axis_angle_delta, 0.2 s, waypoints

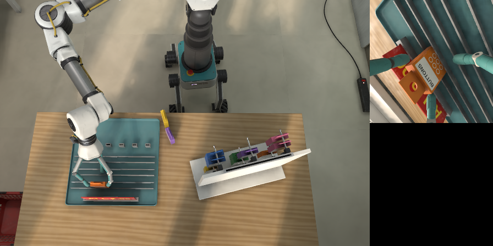R 752 -482 58, 56 -6 -83, -33 90 -28, 74, tips 0 -44 199, 37 22 199, -38 22 200. Base. Camera 890 -165 1139, -30 3 -95, 10 100 0

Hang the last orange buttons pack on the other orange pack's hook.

gripper: 6.2; thumb: 0.0 0.8 0.0; index: -0.7 -0.4 0.0; middle: 0.8 -0.5 0.0
base: 0.0 0.0 0.0
